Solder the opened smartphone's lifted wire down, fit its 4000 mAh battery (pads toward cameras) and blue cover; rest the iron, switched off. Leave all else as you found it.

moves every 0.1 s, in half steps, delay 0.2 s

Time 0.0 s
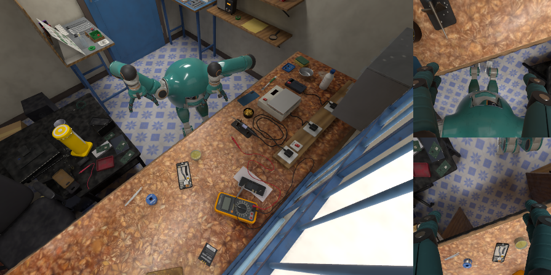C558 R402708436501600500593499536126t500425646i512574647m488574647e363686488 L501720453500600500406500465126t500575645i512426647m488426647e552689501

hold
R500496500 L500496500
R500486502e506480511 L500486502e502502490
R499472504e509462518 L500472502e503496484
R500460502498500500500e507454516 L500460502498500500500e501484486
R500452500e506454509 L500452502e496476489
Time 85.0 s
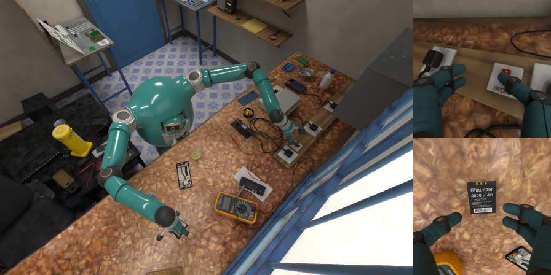C558 R455743286500600500416500555061t500461638i512538639m488538639e391690325 L621744400571569485452531418050t500534645i512467647m488467647e555684477

R497562495500500502500e496518497 L484432519502498500500t500502500
R498552498 L478416526501498504500t500493500
R498548502 L480442529501494516500t500491499
R500532500 L485470526501488527500
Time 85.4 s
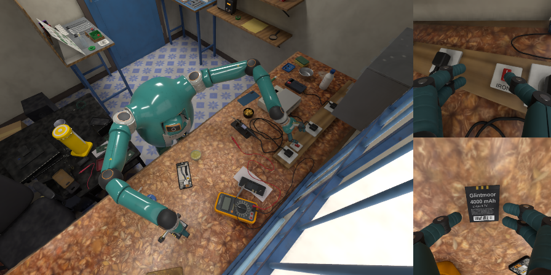C558 R455753285500600500416500555061t500461638i512538639m488538639e391695324 L619733403570570486452532418059t500543646i512467647m488467647e553678482

R500524498 L487490524502486533500
R502518498 L487496522502486533500t500498500
R500512500 L487500524502486533500
L487500522502486533500
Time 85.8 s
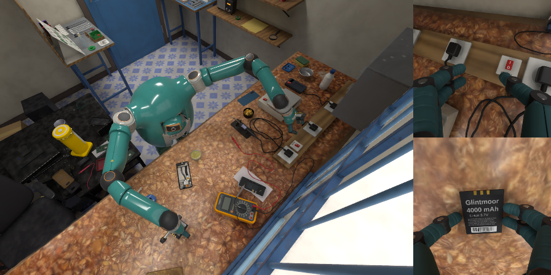C558 R455759285500600500416500555060t500461638i512539639m488538639e391697324 L615727409556583491453522414051t500535645i512467647m488467647e552676483

Rt500499501 L489500522502486533500
R500512500500500500500t500498501 L489500522502484533500
Rm500500501 L489500524502484533500
Ri500499501 L487498524502486533500
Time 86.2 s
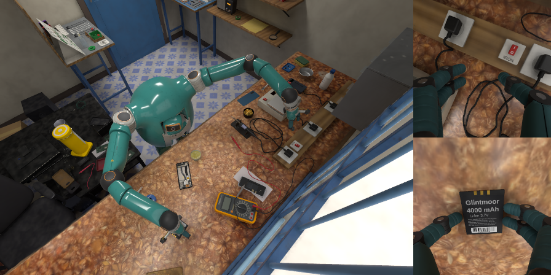C558 R455759285500600500416500555060t500462637i512539639m488539639e391697324 L611727415534594497458512410050t500534646i512467647m488467647e552676480

L486500530502486533500
Rt500497501i500499501 L482500537500486531500
L472500547499480524500
Rt500497502 L466498560499472514500
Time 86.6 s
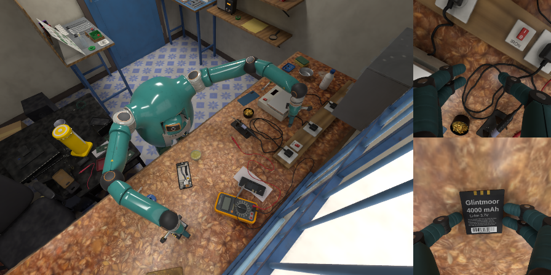C558 R455759285500600500416500555060t500461638i512539639m488538639e391697324 L607727422509600500467503406050t500534646i512467647m488467647e553677478

L457500573501468506500
L451500582502468502500
Ri500498501 L448502586500468502500
Rt500496501 L448504586500468502500
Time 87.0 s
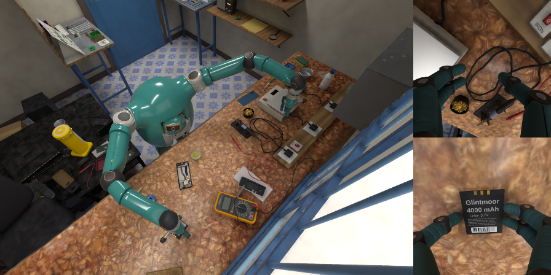C558 R455759285500600500416500555060t500462638i512539639m488538639e390697324 L599727436500600500488500401050t500534646i512467647m488467647e550677496

L448506586502468500500
Rm500501501 L448506586502466500500
Rt500496501 L448508588500466502500
L448510586500468502500e447520583
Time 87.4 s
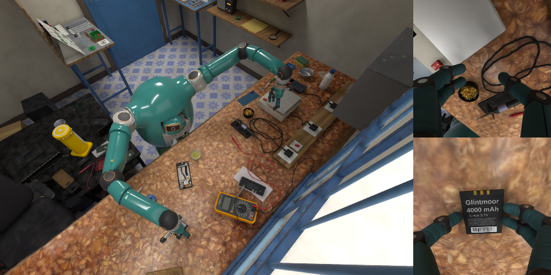C558 R455759285500600499416500555060t500461638i512539639m488538639e390697324 L587728456501600500512500401050t500534646i512467647m488467647e541678518

R500514500t500496501 L449510584502468502500
Rt500496501 L449514582502468502500
L451524580502470500500
L457528573500474500500
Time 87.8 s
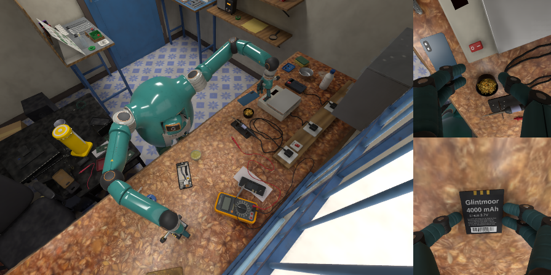C558 R455759285500600500416500555061t500460638i512538639m488538639e390697324 L575730475500600500537500407050t500534646i512467647m488467647e528683536

Ri500499500m500502501 L463530562500478502500e442522546
L470528547500482502500e453520533
L479524533502486500500e465512522
L487516524502490500500
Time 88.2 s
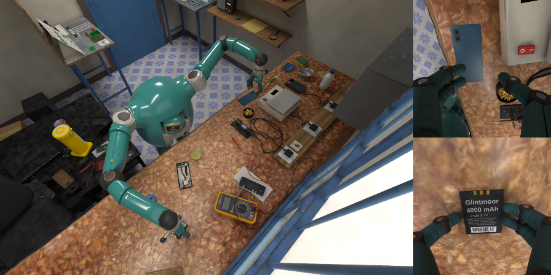C558 R455759285500600500416500555061t500460638i512538639m488538639e390697324 L566736491500600499554500416050t500534646i512467647m488467647e514688547

L494508511
hold
Rm500503500 L500502500
hold
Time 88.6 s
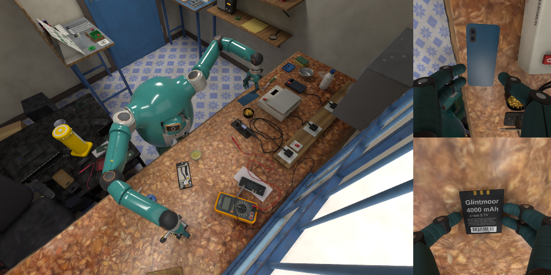C558 R455759285500600500416500555061t500460638i512538639m488538639e390697324 L563739495500600500559500419050t500534646i512467647m488467647e511689549

L500500498
hold
Rm500502501
hold
Rt500496500 L503500496
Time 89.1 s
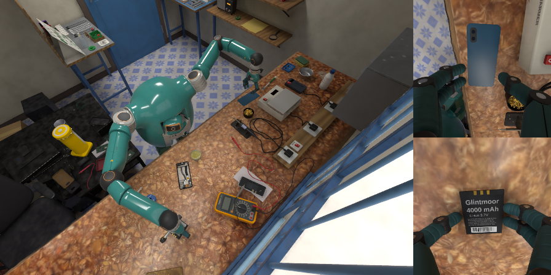C558 R455759285500600499416501555061t500460638i512538639m488539639e390697324 L563739495500600500559500419050t500534646i512467647m488467647e511688549

hold
Rt500497500
Rm500501501
hold
Rt500499501
Rt500506496i500491492m500491492
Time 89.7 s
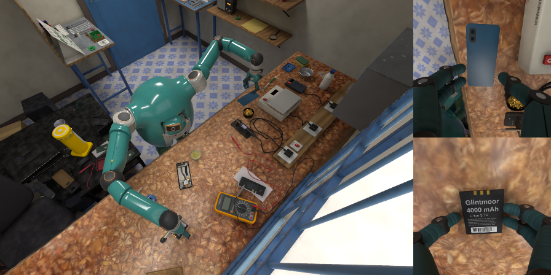C558 R455759285500600500416500555063t500459638i512538639m488539639e391697324 L563739495500600500559500419050t500534646i512467647m488467647e511688549

R500516500t500512495i500498500m500498500
Rt500509499i500496500m500495500
Rt500507500i500499502m500498502
R496512501t500501501i500499500m500499500
hold
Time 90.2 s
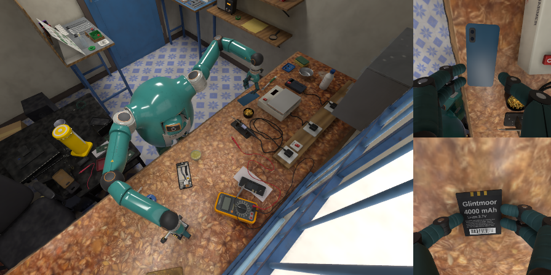C558 R455760285501600499416501555052t500466635i512534637m488535637e390697324 L563739495500600500559500419050t500534646i512467647m488467647e511688549

hold
hold
Rt500504499i500499499m500498499
hold
hold
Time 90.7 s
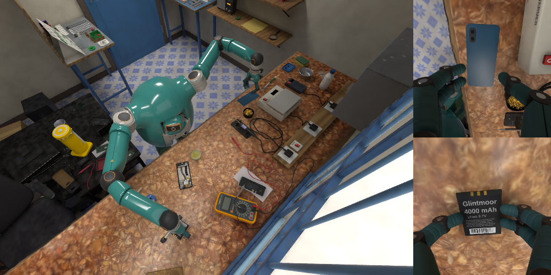C558 R455760285501600499416501555053t500464634i512534636m488534636e390697324 L563739495500600500559500419050t500534646i512467647m488467647e511688549

R496508501
R496504501
R496502501
R498502500i500498499m500498499
Rt500503499
R500500502
Rt500504498m500498499
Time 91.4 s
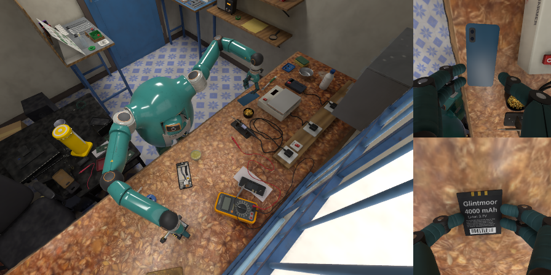C558 R455760285500600500416500555051t500465634i512533635m488534635e390697324 L563739495500600500559500419050t500534646i512467647m488467647e511688549

Ri500498499m500497499
Rt500505499i500497499
R500500500t500505498i500496498m500495498
Rt500506498i500495498
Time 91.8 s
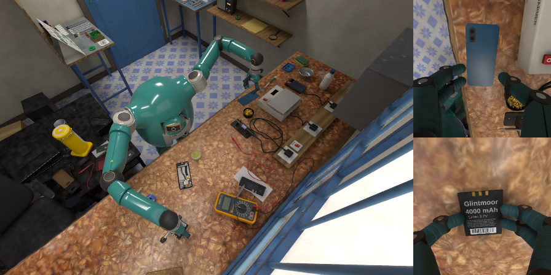C558 R455760285500600500416500555051t500465634i512533635m488534635e390697324 L563739495500600500559500419050t500534646i512467647m488467647e511688549

R500498500t500507497m500494498
Rt500508497i500494498
R500494500t500509497m500493498
R500486500
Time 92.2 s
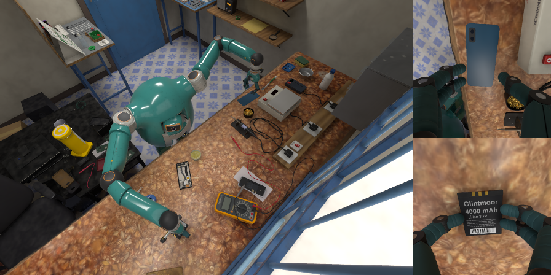C558 R455759285500600500416500555051t500465634i512533634m488534635e390697324 L563739495500600500559500419050t500534646i512467647m488467647e511688549

R502474498t500510497i500493498m500492498
R502462498
R502456498
R502460498
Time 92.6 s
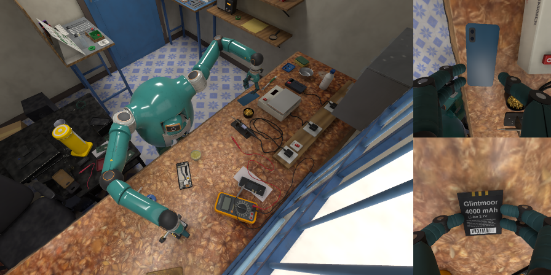C558 R455754285500600500416500555051t500465634i512533634m488534635e391694324 L563739495500600500559500419050t500534646i512467647m488467647e511688549

R502468500
R502482500
hold
R500500500
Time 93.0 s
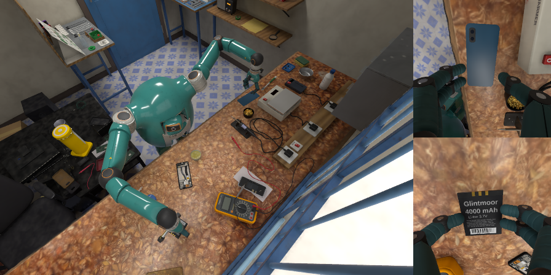C558 R455746285500600500416500555051t500465634i512533634m488534635e391691324 L563739495500600500559500419050t500534646i512467647m488467647e511688549

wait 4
R498502502
hold
hold
hold
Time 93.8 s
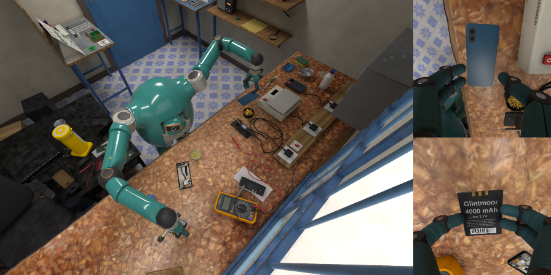C558 R455747285500600500416500555051t500465634i512533634m488534635e391691324 L563739495500600500559500419050t500534646i512467647m488467647e511688549

Lt500502500i500498500m500498500
Lt500512503i500488502m500488502
Lt500527504i500478503m500474503
Lt500534501i500466501m500469501
Lt500528498i500469498m500470498
hold
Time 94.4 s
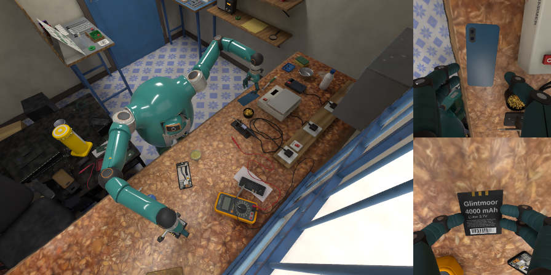C558 R455747285500600500416500555051t500465634i512533634m488534635e391691324 L563739495500600500559500419094t500557650i512447650m488445650e511688549

Lt500510496m500490497
Lt500506498
Lt500503499
R500494512500496500500 Lt500491500i500508500m500507500
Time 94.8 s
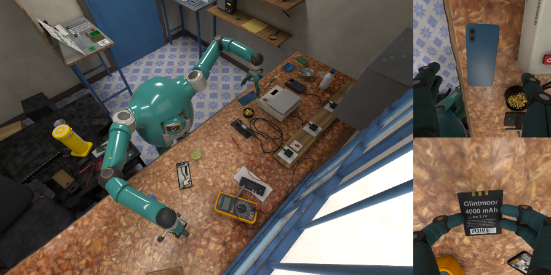C558 R455747285500600500416500555051t500465634i512533634m488534635e391691324 L563739495500600500559500419126t500575646i512427647m488427647e511688549

R500482533500490500500 Lt500487500i500511499m500512500
R502472553500484500500 Lt500488500i500511500m500512500
R502468572502478500500 Lt500491499i500510499m500511499
R502472584502474500500 L500500500t500493500i500511500m500511500
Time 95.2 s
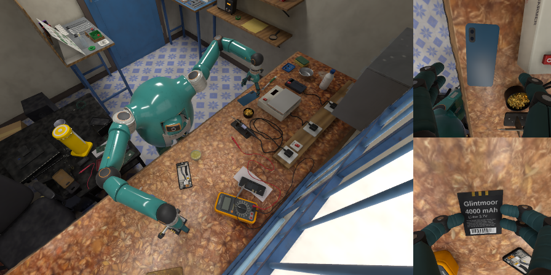C558 R455743292500600500412500548051t500465634i512533634m488534635e387689325 L563739495500600500559500419110t500564646i512437647m488437647e511688549

R502482592500472500500 Lt500494500i500511500m500512500
R503494596500470500500 Lt500494500i500512500m500512500
R503500596502470500500 Lt500494500i500511498m500512497
R503504596502470500500 Lt500493499i500511494m500508496
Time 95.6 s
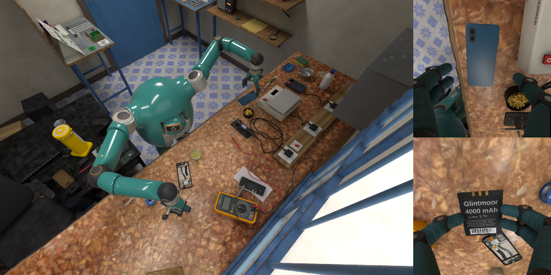C558 R455739312500600499404500529051t500465634i512533634m488534635e381686325 L563739495500600500559500419089t500556646i512449647m488450647e511688549

R504508595502470500500 Lt500492500i500505497m500506495
R504512595502470500500e504494501 Lt500491498i500503496
R503516596502470500500 Lt500491495
R502524590502472500500 Lt500497500i500506498m500505499
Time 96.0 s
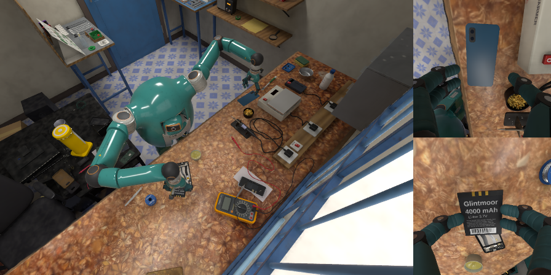C558 R456741333500600499400500506051t500465634i512533634m488534635e381685325 L563739495500600500559500419071t500547645i512459643m488460642e511688549

R503536578502476498500 Lt500499498i500500499m500499500
R502544564502480498500 Lt500499498i500499500m500499500
R500544549502486500500
R501536535502490500500
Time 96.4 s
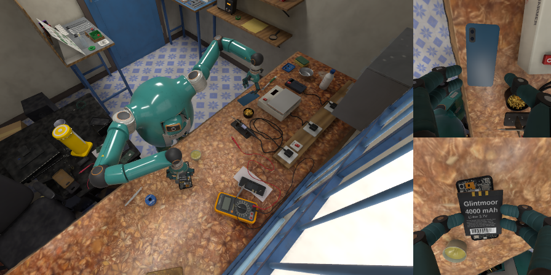C558 R456748351500600500401501487051t500465634i512533634m488534635e385688325 L563739495500600500559500419065t500543642i512461641m488461641e511688549

R501528525502492500500
R499518514
R499508506502498500500
hold
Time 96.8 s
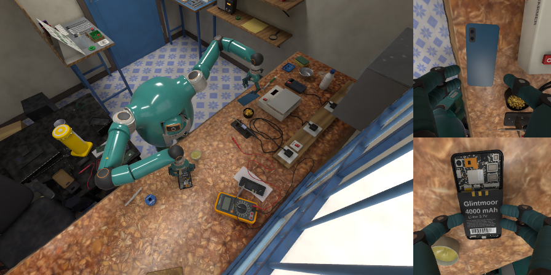C558 R456755357500600501402500481051t500465634i512533634m488534635e388691324 L563739495500600500559500419064t500541640i512460641m488460641e511688549

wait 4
L500500502
hold
hold
hold
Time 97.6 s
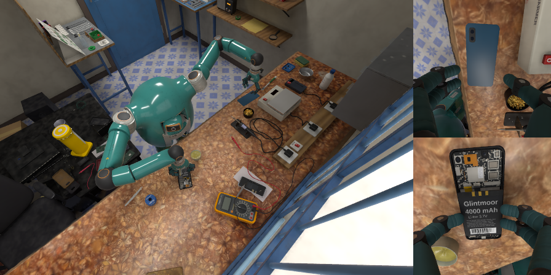C558 R456755357500600502402500480051t500465634i512533634m488534635e388691324 L563739495500600500559500419064t500541640i512460641m488460641e511688549

R502504500506500501500
R502506500512500500500
R500508500516500501500
R500506498514500503500
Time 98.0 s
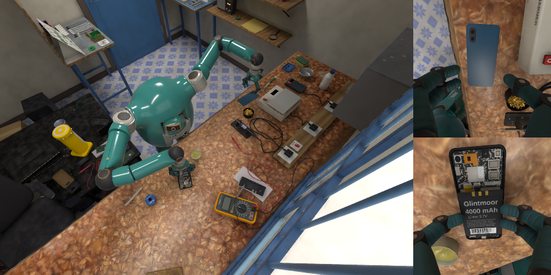C558 R456756357499600506402501480051t500465634i512533634m488534635e387693324 L563739495500600500559500419064t500541640i512460641m488460641e511688549

R500508500510500502500
R500506500506500501500
R500504498
R501502496
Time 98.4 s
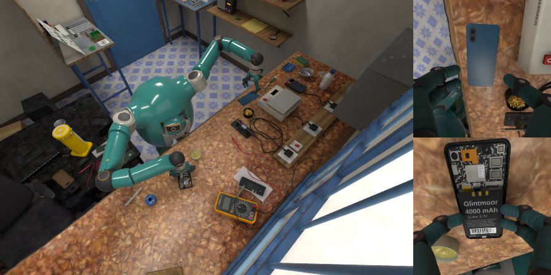C558 R456757357498599514402501481051t500465634i512533634m488534635e386695324 L563739495500600500559500419064t500541640i512460641m488460641e511688549

R501502496498500500500
R501502496496500499500
R500502498492500498500
R500504502486500497500
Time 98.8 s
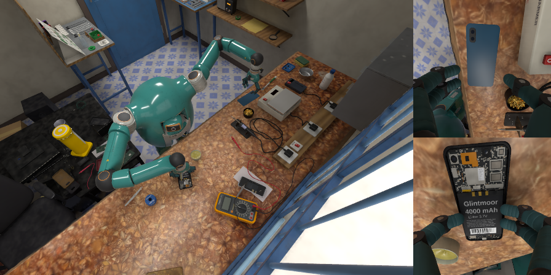C558 R456758356498599513402501481051t500465634i512533634m488534635e386695324 L563739495500600500559500419064t500541640i512460641m488460641e511688549

R500504502484500497500
R502504502486500497500
R500502502490500498500
R500502502
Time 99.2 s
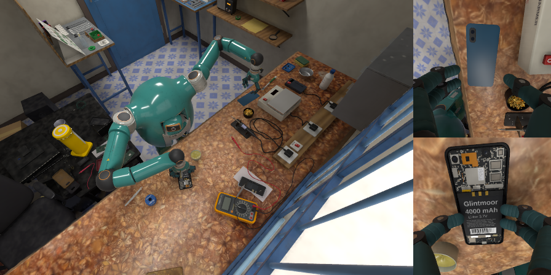C558 R456759356500600503402501481051t500465634i512533634m488534635e388694324 L563739495500600500559500419064t500541640i512460641m488460641e511688549

hold
R500502500
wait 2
Rt500505498i500496499m500496499
R500500500t500500501i500499500m500499500
R500498500t500498502i500502502m500502502
R500496500
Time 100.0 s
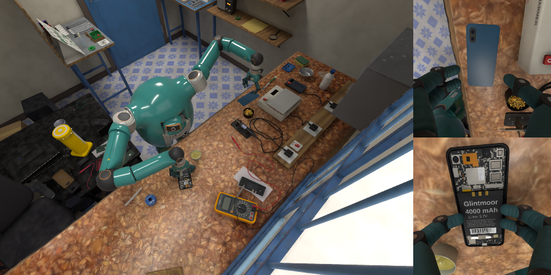C558 R456759357501600501402501481051t500465634i512533634m488534635e388694324 L563739495500600500559500419064t500541640i512460641m488460641e511688549

R500492500m500501502
R500488500
R500472500m500500501e499478504
R498454500i500501500m500501500
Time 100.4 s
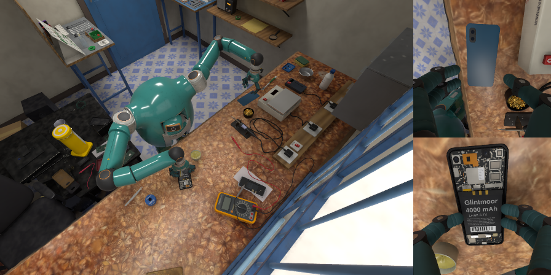C558 R456757357501600501402501481055t500464636i512535636m488535637e388693324 L563739495500600500559500419064t500541640i512460641m488460641e511688549

R491436496t500499500
R478426487500498500500
R452440474500490502500
R426462463500484502500 L498500500
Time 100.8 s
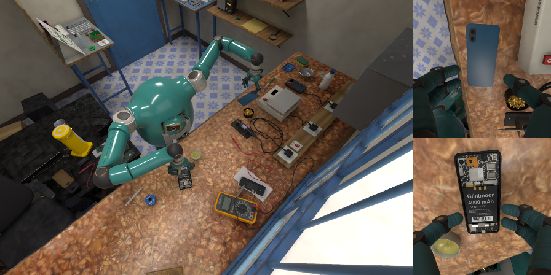C558 R455746356501600501402501480056t500463636i512536636m488536637e384685325 L563739495500600500559500419064t500541640i512460641m488460641e511688549

R412474458500484500500
R411478458500484502500
R415480457500484502500
R418482459500486502500e407482539
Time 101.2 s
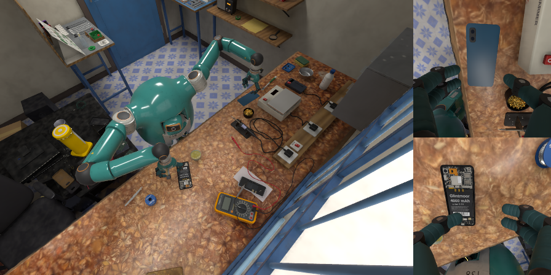C558 R439737347501600501405501470057t500462636i512536636m488536637e363682329 L563739495500600500559500419064t500541640i512460641m488460641e511688549

R426484463500488502500e421484539
R437486469500488502500
R450490476500490502500
R463490480500494500500
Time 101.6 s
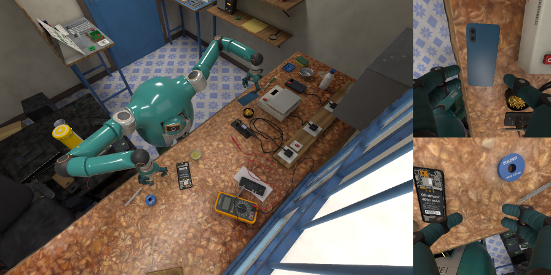C558 R421733339500600500408500460057t500462636i512536636m488536637e345680337 L563739495500600500559500419064t500541640i512460641m488460641e511688549

R482494490
R495498497
hold
hold
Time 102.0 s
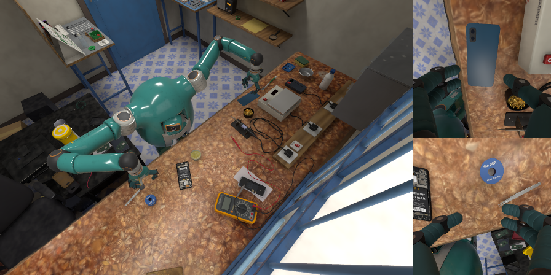C558 R415732335500600500410500456057t500462636i512536636m488536637e340679340 L563739495500600500559500419064t500541640i512460641m488460641e511688549

L500520502
L500540502
L502552502500498500500e495506503
L501558504e497508504
L500552502e500506502
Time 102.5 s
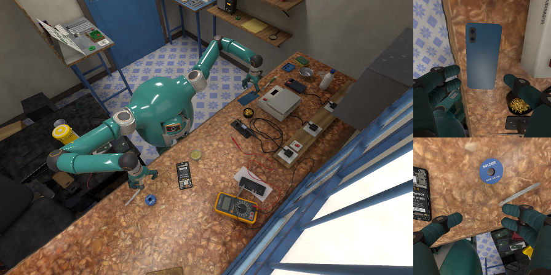C558 R415732335500600500410500456057t500462636i512536636m488536637e340679340 L563745496500600500559500419064t500541640i512460641m488460641e510689549

L498542502
L500532500
L500522500
L500514500
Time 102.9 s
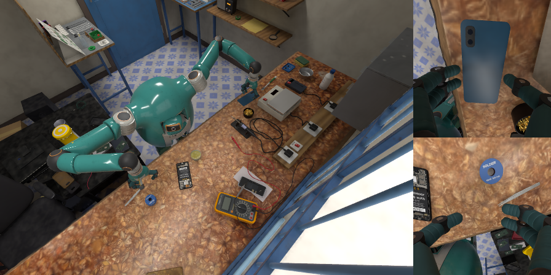C558 R415732335500600500410500456057t500462636i512536636m488536637e340679340 L563756496499600500560501420064t500541640i512460641m488460641e511689549

L500510500
L500506500
L500506502500500500500
hold
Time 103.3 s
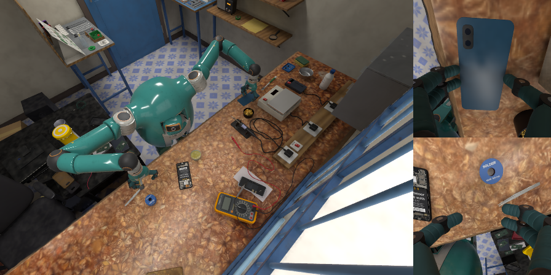C558 R415732335500600500410500456057t500462636i512536636m488536637e340679340 L563758496500600500560500420063t500541640i512460641m488460641e511689549

R502500500
Lt500498498i500505495m500504495
L500508502t500495494i500504496m500504496
L500510502t500496499i500502500m500502500
Lt500493499i500503501m500503501
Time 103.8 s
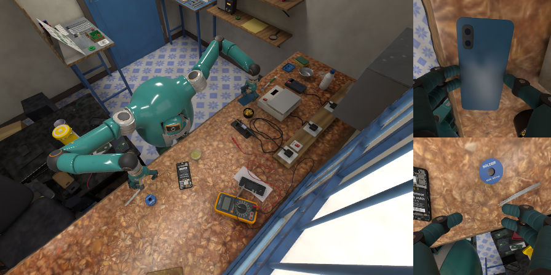C558 R415732335500600500410500456057t500462636i512536636m488536637e340679340 L563758496501600499560499420061t500540639i512463639m488462639e511689549

Lt500496501
Lt500495499i500503499
Lt500494499m500504499
Li500504499
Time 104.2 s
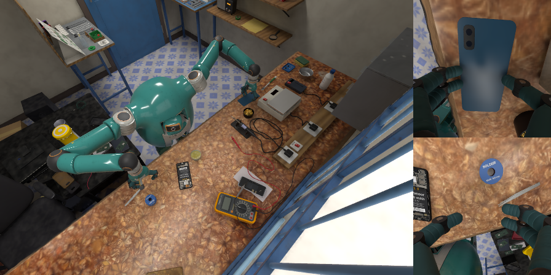C558 R415732335500600500410500456057t500462636i512536636m488536637e340679340 L563759496501600500560499420058t500538637i512464639m488464639e511689549

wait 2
L498504502
L498502502
L498500502
hold
L500498500
L500494500
L500482500
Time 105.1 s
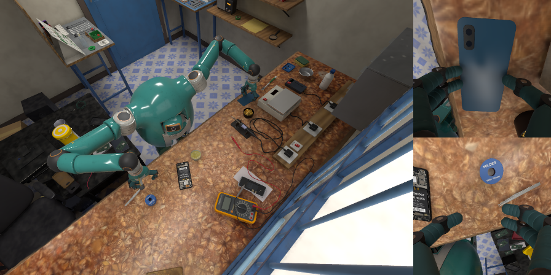C558 R415732335500600500410500456057t500462636i512536636m488536637e340679340 L563759496500600500560499420058t500538638i512464638m488464638e510689549

L500470500
L502460498e500504502
L502454498e500506502
L502458498
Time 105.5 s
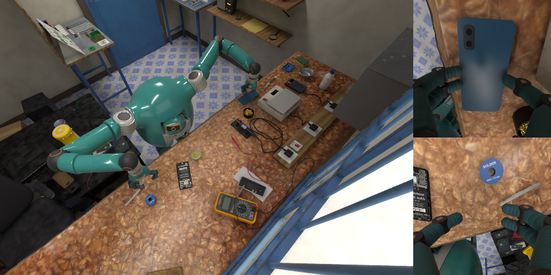C558 R415732335500600500410500456057t500462636i512536636m488536637e340679340 L563754496500600500560500420058t500538638i512464638m488464638e510689549

L500466500
L500480500
L500494500
hold
